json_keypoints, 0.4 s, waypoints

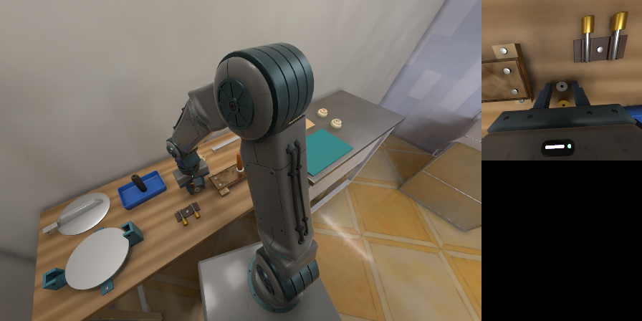R 405 180 13, -1 0 -100, -31 95 0, 40. Camera -1 127 580, 65 -20 -74, -29 -96 0
{"arm": {"points": [406.0, 179.6, 133.4, 414.4, 151.0, 13.3, 395.9, 208.0, 13.4]}}

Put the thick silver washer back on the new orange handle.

{"arm": {"points": [406.2, 179.8, 139.0, 408.5, 170.3, 19.0, 402.3, 189.3, 19.1]}}
